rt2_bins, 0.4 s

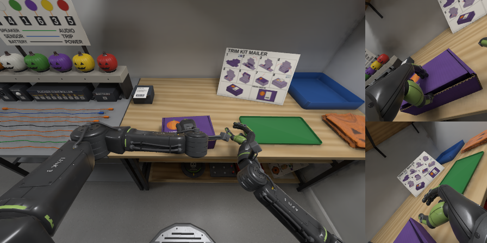R 494 -208 127, 86 47 -19, 48 -88 1, 30, tips 16 24 124, 24 70 125, 6 70 126, -10 40 66, -22 39 59. L 484 -25 87, 27 5 -96, -95 -16 -28, 50, tips 14 -22 124, 24 -85 126, 6 -89 125, -10 -40 60, -21 -40 54. Base. Head 0 46. Camera 99 0 574, 69 0 -72, 1 -100 0

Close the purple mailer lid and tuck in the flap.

0 129 128 127 128 128 128 174 128 128 128 128 128 128 128 128 128 128 128 128 128 128 128 129 128 143 128 128 128 110 128 129 128 128 127 128 128 127 128 128 128 131 128 129 130 128 128 128 128 128
